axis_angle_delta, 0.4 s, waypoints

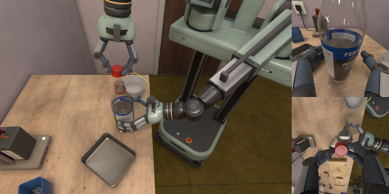R 627 -199 1167, 18 -1 -98, -66 74 -13, 25, tips 0 -21 145, 12 22 146, -12 21 146. L 640 -177 976, 47 -84 -26, -87 -49 0, 90, tips 0 62 146, 12 -45 147, -12 -45 147. Camera 866 74 1473, -52 -36 -77, -60 80 2

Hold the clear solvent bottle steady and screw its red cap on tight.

right position: 0.8 1.9 -0.1; rotation: -0.06 -0.26 0.96 7.1; gripper: 1.1; thumb: 0.0 2.2 -1.0; index: 0.0 -1.9 -0.7; middle: 0.0 -1.8 -0.7
left position: 0.0 0.0 0.0; gripper: 7.7; thumb: 0.0 -1.3 0.0; index: 0.0 0.5 0.0; middle: 0.0 0.6 0.0
